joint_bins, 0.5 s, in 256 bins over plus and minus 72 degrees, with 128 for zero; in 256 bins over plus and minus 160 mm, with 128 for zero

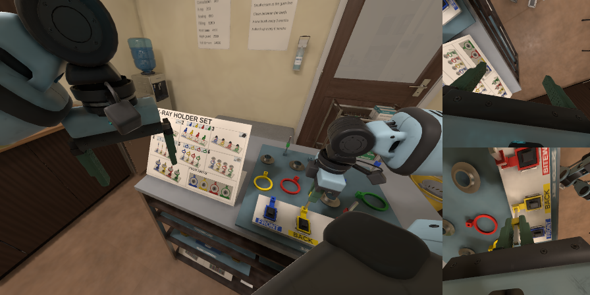R joints 61 102 -37 138 97 -83 0, 297 -408 982, 0 0 -100, -64 76 0, 13. L joints 123 9 -66 91 101 -115 86, 432 5 1161, 0 0 -100, 0 100 0, 110. Torso joints 432. Base. Camera 178 -40 1358, 72 -37 -59, -45 -89 0

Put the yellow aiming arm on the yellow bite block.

126 127 126 128 125 131 128 16 128 128 128 128 128 128 128 255 128 128 128 128
